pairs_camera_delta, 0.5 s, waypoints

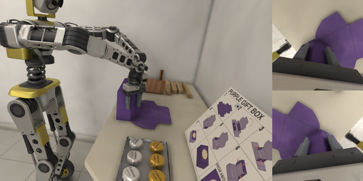R -14 78 871, -7 93 35, -80 15 -58, 57. L 7 1 1079, -7 93 36, 68 31 -67, 54. Base. Camera 1311, 10 -93 -35

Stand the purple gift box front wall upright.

R: position x=-30 y=-30 z=-5 rotation rx=-2.7 ry=+7.3 rz=-24.0 grip=-1 | L: position x=-30 y=-28 z=-10 rotation rx=-2.2 ry=+10.1 rz=-23.0 grip=-1 | base forward=+0 left=+0 turn_left=+0.0
